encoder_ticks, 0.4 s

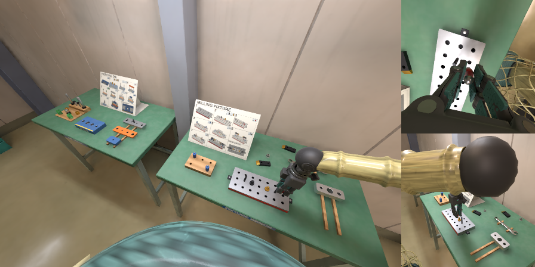R joints 112 62 47 133 -98 -66 -11, 518 -275 987, 0 1 -100, -98 18 0, 17. Torso joints 792. Base. Camera 129 18 1644, 69 17 -70, 24 -97 0
3321,2758,2586,3562,927,1297,1920,17,792,0,0,2048

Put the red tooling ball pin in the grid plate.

3293,2793,2550,3552,872,1319,1897,8,792,0,0,2048
